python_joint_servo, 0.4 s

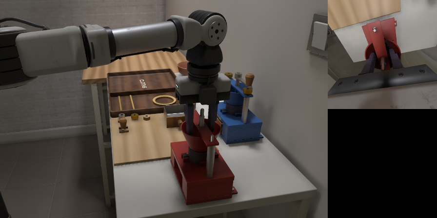R joints 41 100 -91 73 -80 92 -73, 855 -43 1000, 0 -1 -100, 97 26 0, 40. Torso joints 665. Camera 810 -624 1328, -6 90 -44, 100 6 -1
arm.servo_j([0.707, 1.746, -1.596, 1.270, -1.403, 1.601, -1.272])
arm.gripper.move(0.040)
torso.move(0.665)

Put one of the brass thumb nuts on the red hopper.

arm.servo_j([0.697, 1.785, -1.568, 1.246, -1.374, 1.645, -1.287])
arm.gripper.move(0.036)
